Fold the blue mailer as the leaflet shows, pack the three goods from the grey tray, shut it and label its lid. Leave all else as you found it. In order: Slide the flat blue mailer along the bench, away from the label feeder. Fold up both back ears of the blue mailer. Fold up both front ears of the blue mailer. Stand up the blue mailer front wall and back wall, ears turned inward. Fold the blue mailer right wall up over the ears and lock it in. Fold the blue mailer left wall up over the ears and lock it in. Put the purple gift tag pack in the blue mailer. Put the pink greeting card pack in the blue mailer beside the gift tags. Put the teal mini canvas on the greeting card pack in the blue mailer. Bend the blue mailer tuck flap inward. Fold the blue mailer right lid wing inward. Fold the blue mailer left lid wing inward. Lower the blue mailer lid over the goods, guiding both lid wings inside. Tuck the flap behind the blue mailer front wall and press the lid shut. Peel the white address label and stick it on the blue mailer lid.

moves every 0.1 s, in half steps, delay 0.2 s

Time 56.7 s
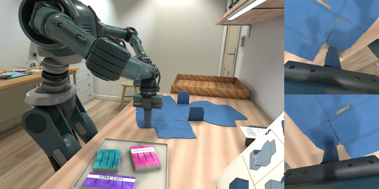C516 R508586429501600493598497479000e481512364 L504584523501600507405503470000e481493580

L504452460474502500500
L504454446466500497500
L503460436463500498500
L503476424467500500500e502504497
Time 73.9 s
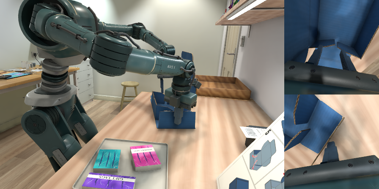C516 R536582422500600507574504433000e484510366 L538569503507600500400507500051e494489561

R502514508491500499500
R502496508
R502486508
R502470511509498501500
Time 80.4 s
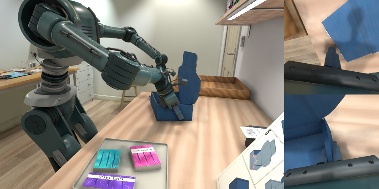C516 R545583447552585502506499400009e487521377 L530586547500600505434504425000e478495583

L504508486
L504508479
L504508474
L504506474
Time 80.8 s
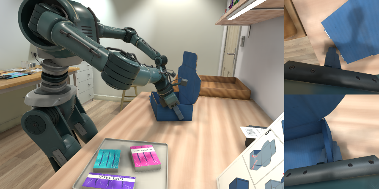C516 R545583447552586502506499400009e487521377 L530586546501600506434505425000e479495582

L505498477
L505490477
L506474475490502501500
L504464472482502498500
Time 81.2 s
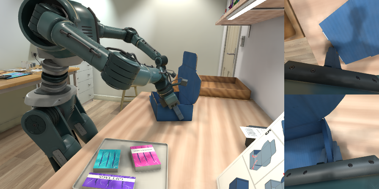C516 R545583447552586502506499400009e487521377 L531585544500600507435505425000e480495582

L505458463472502499500
L505456456467502500500
L505458439465502499500e488492511
L507468426471502498500
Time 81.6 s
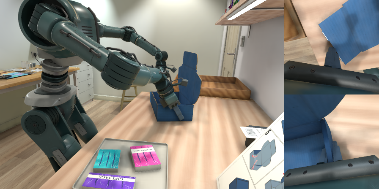C516 R545583447552586502506499400009e487521377 L531576541501600493435495424000e475493586

L506486412481502500500
L507502422
L503534457509500501500
L502564497521500501500e531514465
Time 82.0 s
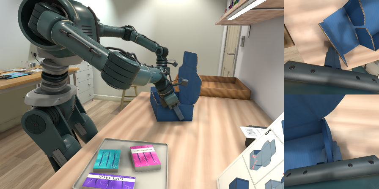C516 R545583447552586502506499400009e487521377 L532572526502598480434486426000e478492583

L501572513525500502500e530516464
L504562509524500503500e532512461
L504542498517500504500e526510467
L504524490509500501500
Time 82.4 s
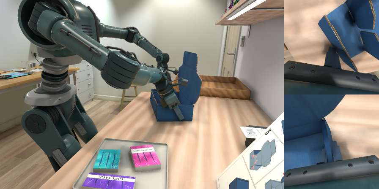C516 R545583447552586502506499400009e487521377 L532583526502600496434498425000e485495576

L503510492504500500500
L502498494499500502500
L503480492490500501500
L504464483481500500500
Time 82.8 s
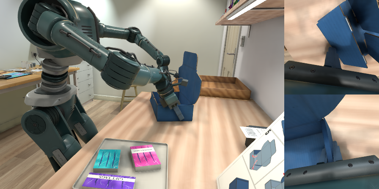C516 R545583447552586502506499400009e487521377 L532584525501600500434501424000e486495574

L503454466478490493500
L503454454477480488500
L504458448482472484500
L505466444489466484500
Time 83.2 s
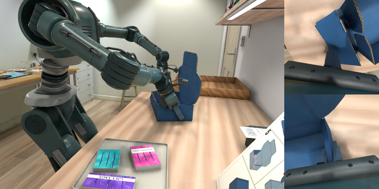C516 R545583447552586502506499400009e487521377 L532575520507599487440494420000e482492579

L504478446494466484500
L503486457494466484540e510492488
L509478478492466483540e500486500
L518464490492466483540
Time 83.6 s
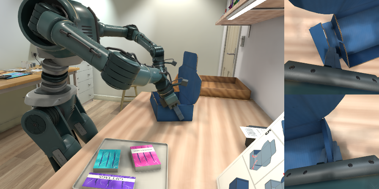C516 R545583447552586502506499400009e487521377 L532569509523596485460495409000e483490578

L527460487494466484540
L534466472498466485540
L537486464502466485500
L537506464505468482500
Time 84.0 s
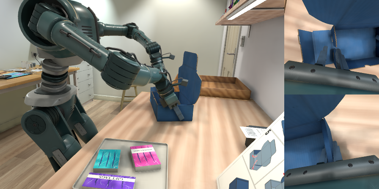C516 R545583447552586502506499400009e487521377 L536561505538592488482495402033e485488576

L533530471506470480500
L529546480505474482500
L519558493502484489497
L509562501500494496486e506532483
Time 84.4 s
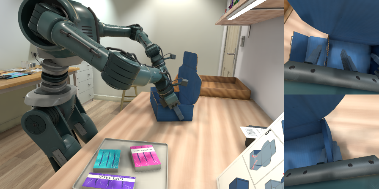C516 R545583447552586502506499400009e487521377 L542565499552585502504500400055e492493565

L504560505e502528489
L501554506500500500496e500526493
L501542506
L502530504499500502460
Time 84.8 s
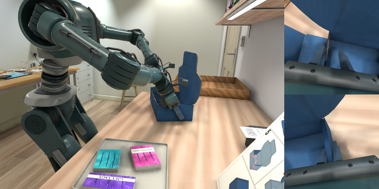C516 R545583447552586502506499400009e487521377 L543577500554584503507500400040e493499563

L504516505
L503508507
L502504511
L503502514
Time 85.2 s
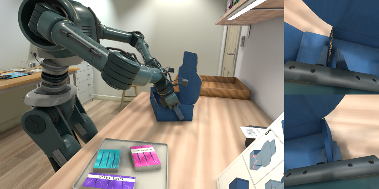C516 R545583447552586502506499400009e487521377 L543580501554584503507499400013e492501563

L502502508
L502500501
L502500501
hold
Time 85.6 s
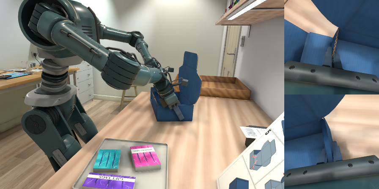C516 R545583447552586502506499400009e487521377 L543580504554584504507500400002e491501565

hold
hold
L503502499498500499520
hold
hold
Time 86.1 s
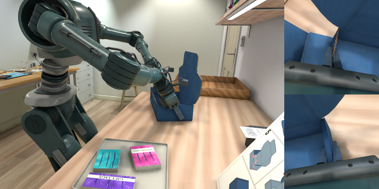C516 R545583447552586502506499400009e487521377 L543580504553584504507500400003e491501565

L504504500
hold
hold
L502500501
L494484501501502503500
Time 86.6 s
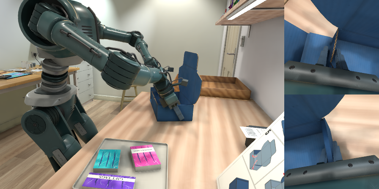C516 R545583447552586502506499400009e487521377 L543580504554584503507499400022e491501565

L487462501501504503500
L477434502501508506500e492450523
L470418510502512508500
L474436533505520515500
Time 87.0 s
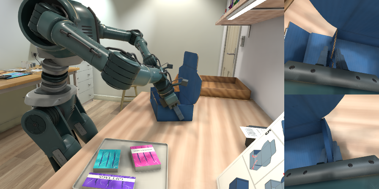C516 R545583447552586502506499400009e487521377 L539571504553585502504500400022e490496569

L482470558506528520500
L490494572507532523500
L493502574507532523478
L496504573507532523500
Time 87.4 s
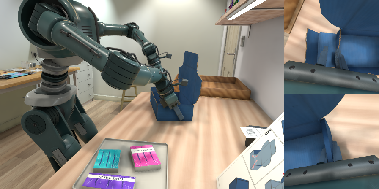C516 R545583447552586502506499400009e487521377 L534562514541591496485503401022e482487580

L495508575507532523500e460484536
Re495514504 L493510571508534521500e468488527
L495514563508534521500e480494516
L499532547507532523500
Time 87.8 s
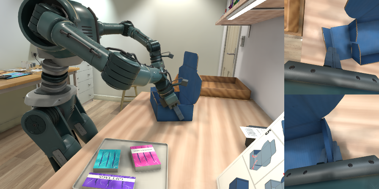C516 R545583447552586502506499400009e488521377 L532563530525597493462503407000e473484587

L500554531507532523500
L500570514507534523500
L502578501506532520500
L506572480501520513500
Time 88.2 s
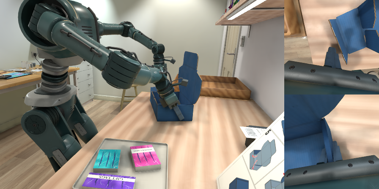C516 R545583447552586502506499400009e488521377 L531572537507599493441498419000e476487586

L506562464
L506542457503500499500
L505526458507500500500e531506463
L505512465509500501500
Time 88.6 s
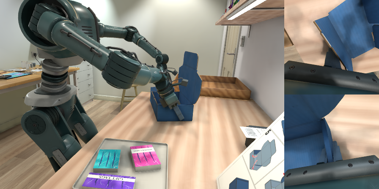C516 R545583447552586502506499400009e488521377 L531584531501600494435496424000e483494578

L505506473509500501500
hold
L505506484
hold
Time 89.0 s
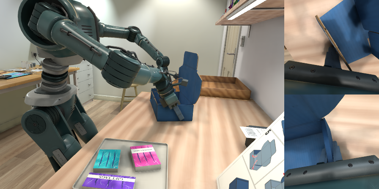C516 R545583447552586502506499400009e488520377 L531585527501600501435501424000e487493573

hold
L504496486490500501500
L505486484481502500500
L507470481475502498500
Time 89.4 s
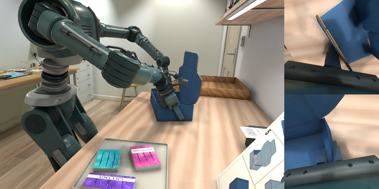C516 R545583447552586502506499400009e488520377 L532585527501600500435500424000e487493574

L507458474473500497500
L505452458479490492500
L504456448486480489500
L503474454491484492500e503482499
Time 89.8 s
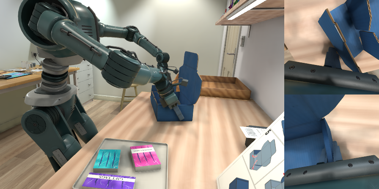C516 R545583447552586502506499400009e488520377 L532577525504599486437492423000e482492579

Le503496495
hold
hold
L502500463496488495500
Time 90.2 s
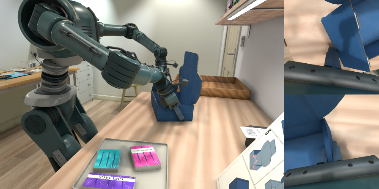C516 R545583447551586502506499400009e488520377 L532572520509598484442492419000e482489580

L503488440494474487500
L502492430494468484500
L501504446492466486540e515498484
L507496471491466487540e505494492
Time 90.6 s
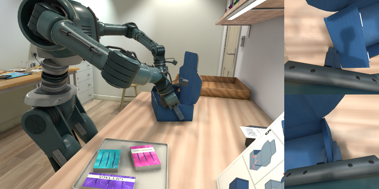C516 R545583447551586502506499400009e488520377 L532568512520597484455495411000e483487578

L517470487491466485540
L528454482495466482540
L536454466497466482537
R497542501493500496507 L537476453500470481500
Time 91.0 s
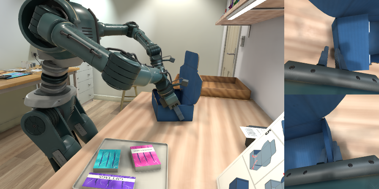C516 R546584446551586504505501400010e487521376 L535564509534593488478496403027e484486577

R496542507493498496507 L538500441498474480500
R494542517493496496507 L534526439497476479500
R492542528495492497507 L528544437494480480504
R489542536496488495507 L518558442492492486500
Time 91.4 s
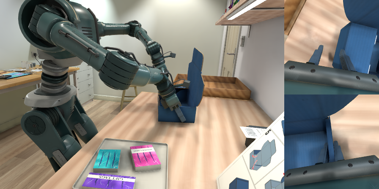C516 R547584442551586500500500400016e487521375 L542562507548588505503503400048e490487569

R504506500502500501507 L501494503498506506500
R504504505510496499507
hold
R506504494499502497507
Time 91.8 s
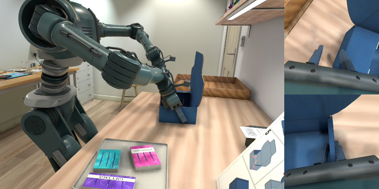C516 R546584442549587498500498400019e487520375 L543563508549587509507506400051e490488568

R498508503
R498508506498498499507
hold
R498508506498498499507
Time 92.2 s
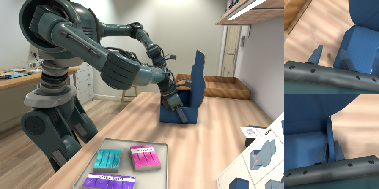C516 R548583441550586498499498400016e487520375 L543564507549587507506505400051e491488568

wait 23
L500498493
hold
hold
hold
hold
hold
hold
hold
hold
hold
hold
hold
R496508507500498500507
hold
hold
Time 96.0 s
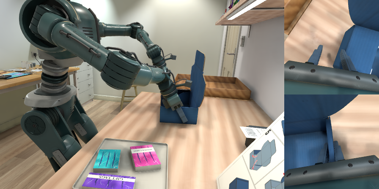C516 R548583441550586497499497400015e487520375 L543564507549587508507505400051e491488568

R497508508
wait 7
R497508508498496499490 L502500494
L502512497
R496510510499496497488 L502522501
R489510517499494497500 L490520508497504498500
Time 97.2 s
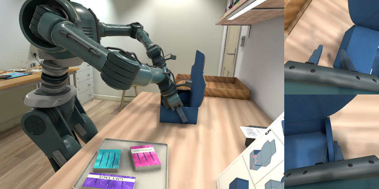C516 R548583440550586497498498400011e487520375 L543564507549587508506505400051e490489568

R481510523500492496500 L480512513493506496500e482504529
R476512527 L473506516493506493500e476500537
R478512527502490494500 L475506517494506494500
R481512523 L478506517493506496500
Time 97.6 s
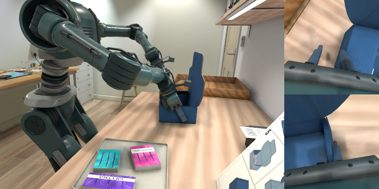C516 R546583442551586496498497400009e487521376 L540567510551586504504502400052e487490573

R482514522500492493500 L480506516495506497500
R486522515 L488504511
R494530506 L496502502
R496532502
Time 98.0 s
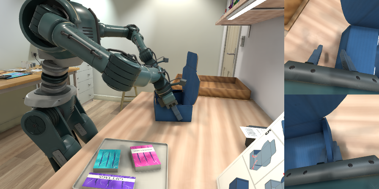C516 R543583446551586498500498400009e487522377 L535568514554584499500499400052e483491579

hold
hold
L505496510500502500504
L507488519
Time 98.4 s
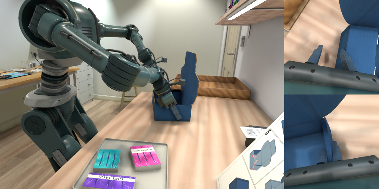C516 R543583447552586499501498400009e487522377 L534568514554584499500499400052e483491578

R496532500 L513470517
R497532498499498494500 L518458502
L525464468e521480475
L530484438e543490447
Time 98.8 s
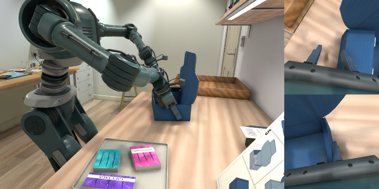C516 R543583447552586500502498400009e487522377 L536563516554584498499499400056e480488581

Re493510500 L532502428e550500437
L531518437e543510440
L526534452
L523544467500500500496
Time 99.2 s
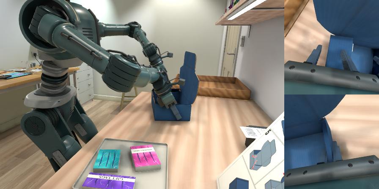C516 R543583447552586500502498400009e488522377 L542562503554584499499499400056e490487569

L517550485
L508554495500500500489
L503556502
L500556500497502501495e500526496
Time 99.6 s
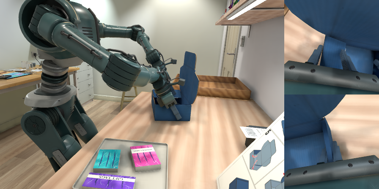C516 R543583447552586499502498400009e488522377 L545571500554584500500500400045e493494564

L500550500
R497532498 L498536499498502503490
L499522502499502502460
L498514499
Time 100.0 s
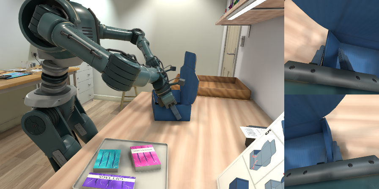C516 R543583447552585499502498400009e488522377 L546579501555584500500500400034e493498563

L498512499
L497510498
L496510495
L497508498
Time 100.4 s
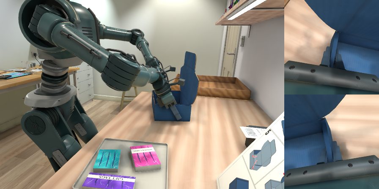C516 R543583447552585499501498400009e487522377 L546579504555583500500500400009e492498565

hold
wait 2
L498516496497502505507
L497524498
L497536498
